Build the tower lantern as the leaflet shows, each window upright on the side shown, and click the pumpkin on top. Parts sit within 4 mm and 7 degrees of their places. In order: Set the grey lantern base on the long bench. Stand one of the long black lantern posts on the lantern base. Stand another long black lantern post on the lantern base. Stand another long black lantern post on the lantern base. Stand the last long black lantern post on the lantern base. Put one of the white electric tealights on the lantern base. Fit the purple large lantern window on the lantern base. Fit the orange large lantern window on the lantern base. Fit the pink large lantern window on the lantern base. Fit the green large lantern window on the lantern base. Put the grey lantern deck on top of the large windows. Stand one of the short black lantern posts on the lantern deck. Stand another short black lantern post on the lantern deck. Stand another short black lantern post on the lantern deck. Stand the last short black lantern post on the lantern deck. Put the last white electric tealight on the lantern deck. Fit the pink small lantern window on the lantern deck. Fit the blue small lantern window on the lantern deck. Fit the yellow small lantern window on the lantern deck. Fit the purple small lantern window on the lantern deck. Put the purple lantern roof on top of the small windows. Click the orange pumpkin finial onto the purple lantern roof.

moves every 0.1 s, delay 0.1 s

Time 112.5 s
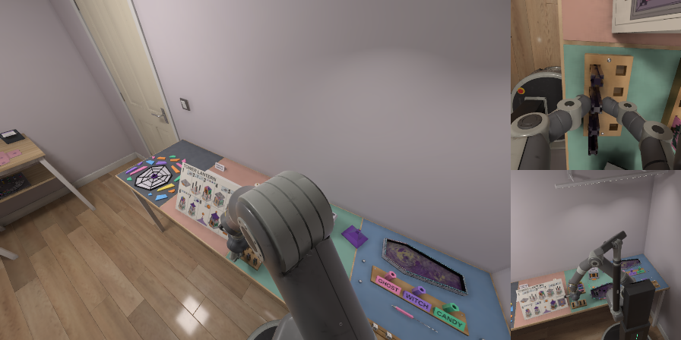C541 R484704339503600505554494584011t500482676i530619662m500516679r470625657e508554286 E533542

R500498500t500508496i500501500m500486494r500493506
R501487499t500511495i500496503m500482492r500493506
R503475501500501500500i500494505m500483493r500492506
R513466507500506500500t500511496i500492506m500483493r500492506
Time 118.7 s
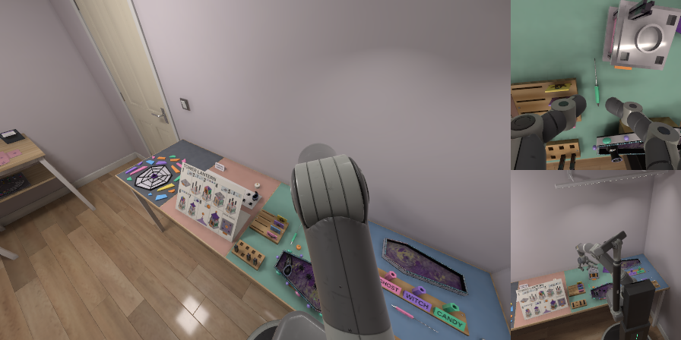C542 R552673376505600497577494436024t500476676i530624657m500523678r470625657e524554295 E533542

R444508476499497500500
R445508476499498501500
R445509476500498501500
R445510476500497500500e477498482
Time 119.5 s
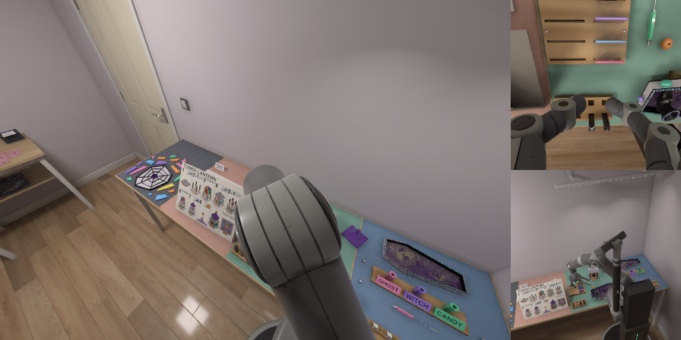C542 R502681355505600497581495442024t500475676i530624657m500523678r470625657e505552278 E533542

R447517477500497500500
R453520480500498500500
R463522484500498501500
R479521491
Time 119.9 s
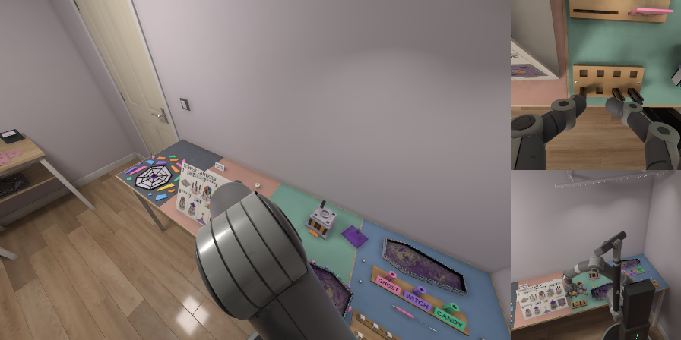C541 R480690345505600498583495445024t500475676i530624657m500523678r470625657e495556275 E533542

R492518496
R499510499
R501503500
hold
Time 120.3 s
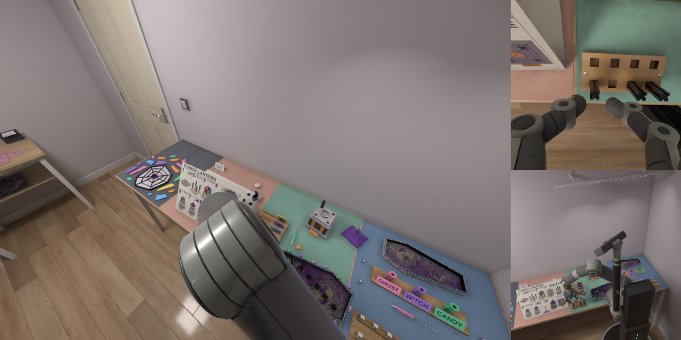C542 R476696343504600497584495446024t500475676i530624657m500523678r470625657e493559276 E533542

hold
R500508500
R500516500t500504500m500496500
R500518500t500505500m500495500
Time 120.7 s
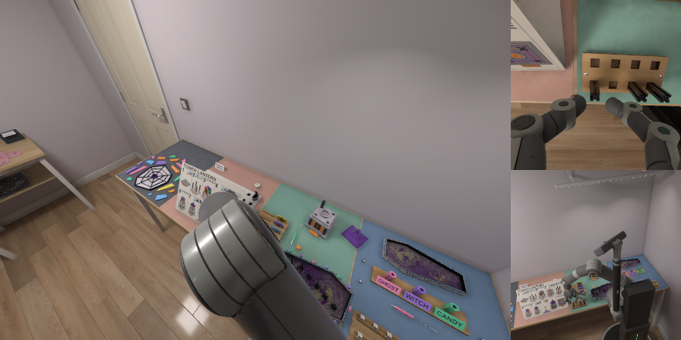C541 R476699343504600497584495446024t500475676i530624657m500523678r470625657e492561278 E533542

R500515500500500500500t500505500m500495500
R501509500t500505500m500495500
R500503500t500505500m500495500
R500501500t500505500m500495500
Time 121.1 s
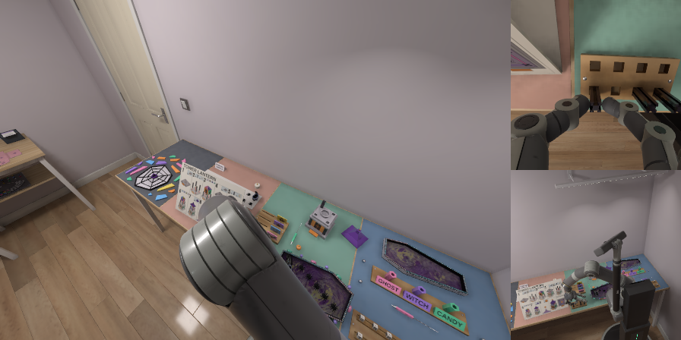C542 R476704344504600497584495446013t500481676i530624657m500517678r470625657e490563280 E533542

Rt500502499m500497499
Rt500505498i500496503m500490496r500497503
R500498500t500509496i500493506m500484493r500493506
R500487500t500511495i500492506m500482492r500493506
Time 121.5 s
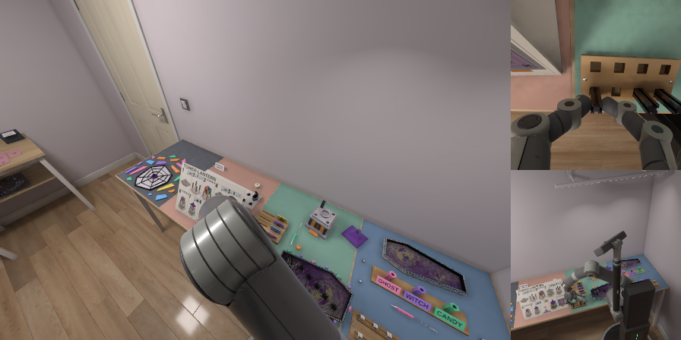C542 R476704343504600497584495446009t500482676i530622659m500515678r470624658e490563280 E533542

R503475501500499500500t500512495i500492506r500492506
R516468505500494500500i500492506r500492506
R531467511500488500500t500511496i500492505r500492506
R545472517499483500500i500492505r500492505
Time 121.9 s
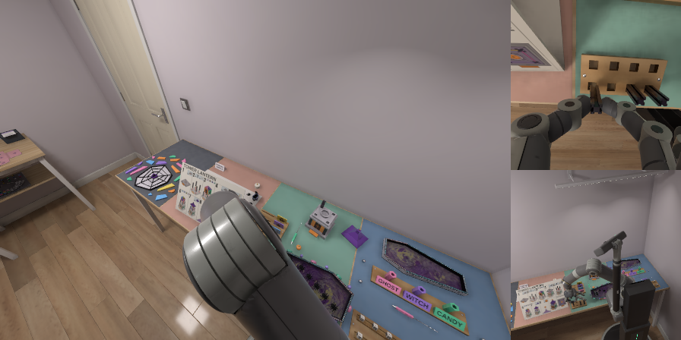C541 R481693345504600498587495452008t500483675i530613666m500515678r470614666e498555277 E533542

R555478520499478500500i500492505r500492505
R560484522500476499500i500492505r500493505
R561487523500476499500i500492505r500492505
R560488522500476500500i500491504r500495503
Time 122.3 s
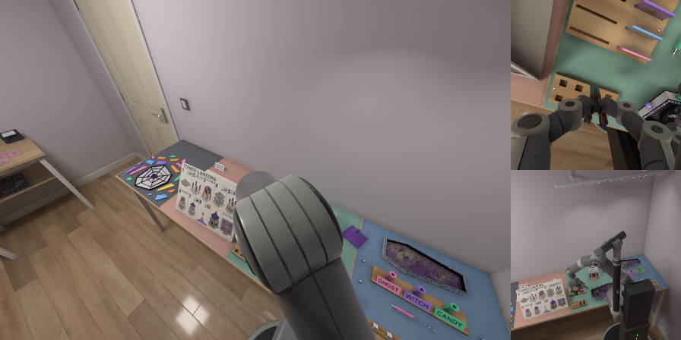C542 R505684354505600499598495483008t500483675i530604672m500515678r470606671e513549282 E533542

R561488523500476500500i500492504r500501499
R561489522500476499500r500501499
R561489522500476499500r500499500
R560489522500476500500
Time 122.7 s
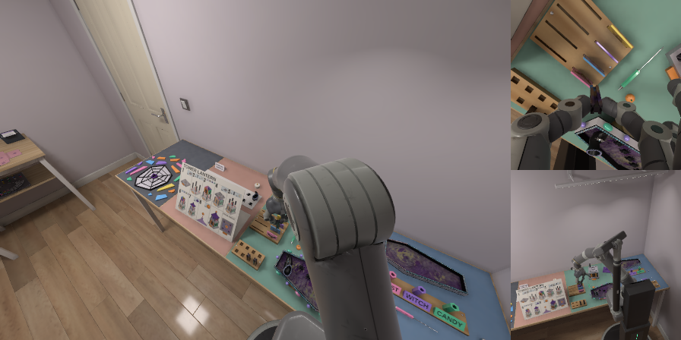C542 R532679365505600501598495521008t500483675i530595676m500515678r470603673e528548288 E533542

R561488523500476500500r500497502
R562490523500476499500r500496502
R560492522500477500500
R553496519500479500500r500499500
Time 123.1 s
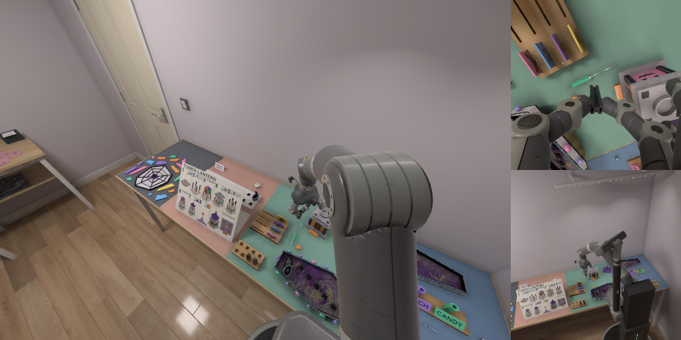C542 R560674375505600502584495555008t500483675i530595676m500515678r470599675e542550294 E533542

R544501516501482500500r500499500
R527507510501489500500
R512511504500495499500r500497501
R503508501
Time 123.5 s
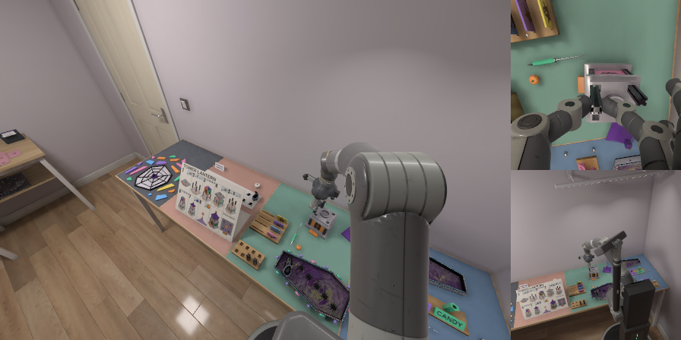C542 R576676381503600503569495572008t500483675i530595676m500515678r470597676e550554299 E533542

R500503500
hold
hold
hold
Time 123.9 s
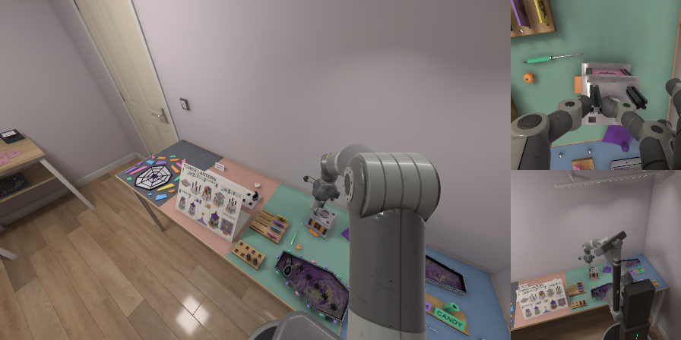C542 R576677381504600503569495572008t500483675i530595676m500515678r470595676e550554300 E533542

R501501499501499500500
R503503497
R502503497501499499500
R501502499
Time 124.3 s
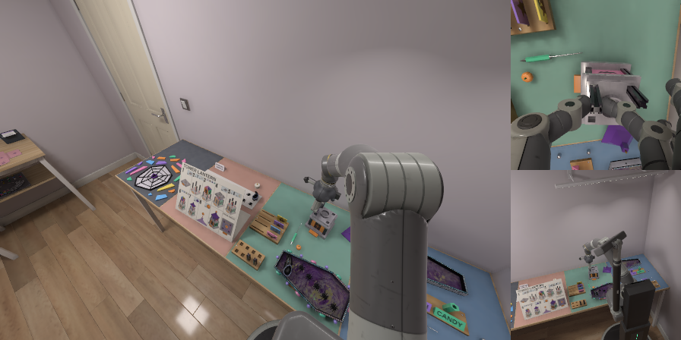C542 R577678380505600505568493573008t500483675i530595676m500515678r470595676e550553299 E533542

R500502500500500500500
R500502499
R500503500
R500504500
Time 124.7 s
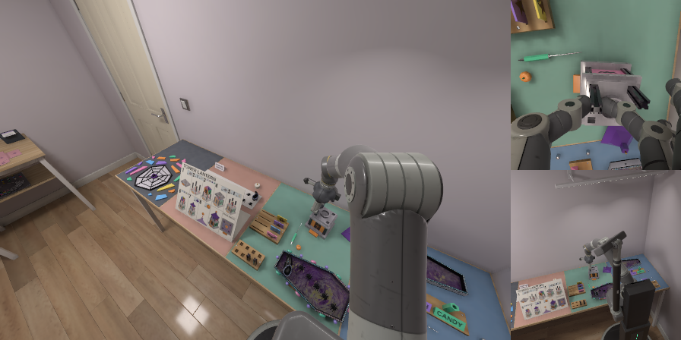C542 R577679380505600505568493573008t500483675i530595676m500515678r470595676e550554300 E533542

R500505500
R500505500
R500505499
hold
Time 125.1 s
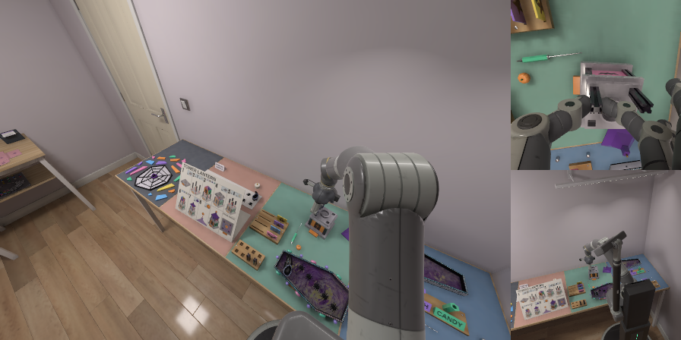C542 R577682380505600505568493573008t500483675i530595676m500515678r470595676e550555300 E533542

hold
R500500500t500510496
Rt500505498m500492497
R500501500t500499500m500500501
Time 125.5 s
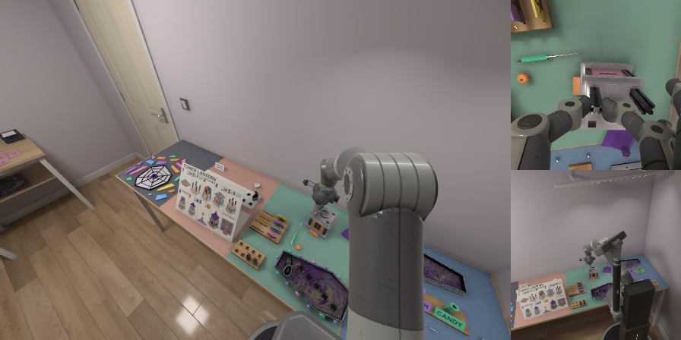C542 R577682380505600505568493573008t500483675i530595676m500515678r470595676e550555301 E533542

R500500500t500498500m500502500
Rt500497500m500503500
Rt500496500m500503499
R500499500t500494500i500510495m500506499r500510495
R500498500i500519490m500505500r500517491
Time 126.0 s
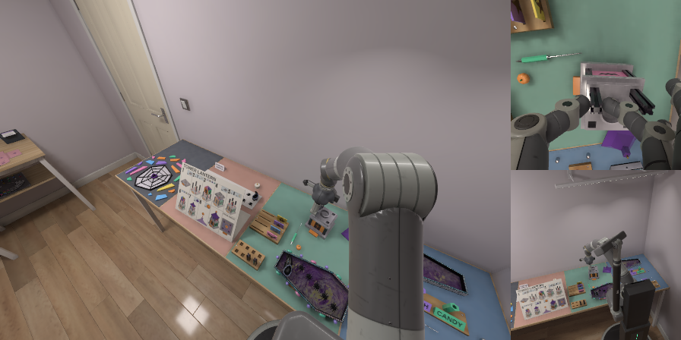C542 R577682380505600505568493573017t500479676i530596676m500519678r470596676e550555300 E533542

R500496500i500523486r500517490
R501488500r500516489
R499479499i500510492r500514489
R491477494i500508493r500511491
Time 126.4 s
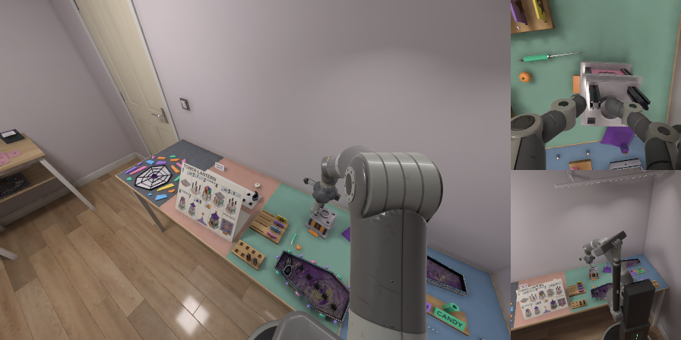C542 R577677380505600505568493573024t500476676i530618663m500522678r470617663e550552298 E533542

R480481489500499500500i500506495r500507494
R464489481499498500500r500504497
R452496475499497500500i500502498
R447502471500496500500e479486477
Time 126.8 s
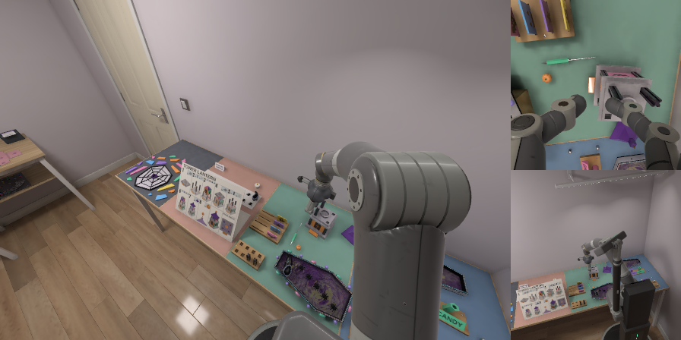C542 R562671372505600505566493575024t500475676i530624657m500523678r470625657e544546289 E533542

R446505470500496500500
R445508471499497500500
R445510471499497501500
R445512471499497501500
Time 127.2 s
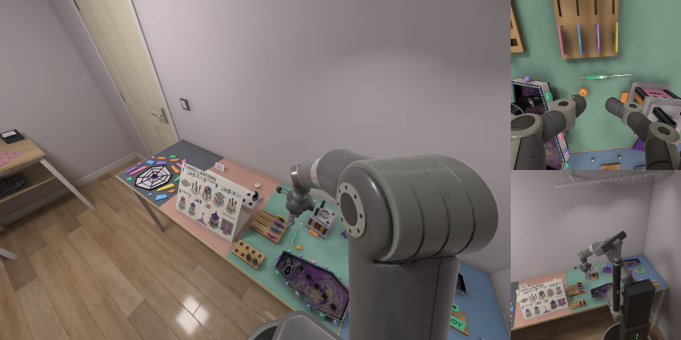C542 R538675359504600505562493579024t500475676i530624657m500523678r470625657e536542280 E533542

R447512471499497500500
R447513471499497500500
R446514471500497501500
R447517471500497501500
